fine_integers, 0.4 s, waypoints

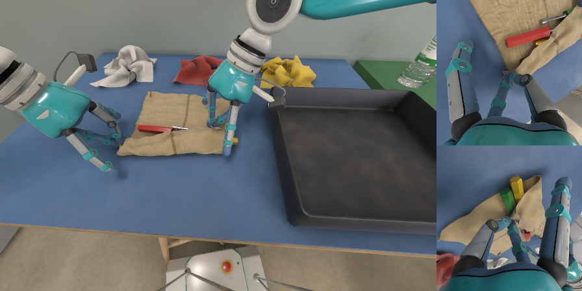R 412 -40 26, -7 41 -91, -11 90 42, 0, tips 0 -4 124, 87 0 116, 0 3 127, -78 0 121. L 392 159 26, 8 -41 -91, 17 -89 41, 0, tips 0 5 125, 76 0 122, 0 -4 127, -75 0 122. Base. Head -9 52. Camera 151 -11 277, 61 -9 -79, -15 -99 0
41226,-4031,2573,1913,-30209,-6552,0,0,-407,12402,8667,0,11639,0,348,12673,-7789,0,12063,39183,15892,2626,27040,2530,531,0,0,522,12497,7561,0,12158,0,-419,12710,-7522,0,12172,0,0,0,-1503,9021

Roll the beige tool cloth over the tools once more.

40924,-4149,3213,1914,-30208,-6553,0,0,546,11894,8720,0,11621,0,-1153,11979,-7832,0,12068,39183,15895,2625,27040,2531,530,0,0,-1318,11348,7632,0,12134,0,2446,10896,-7531,0,12165,7,0,0,-1501,9020
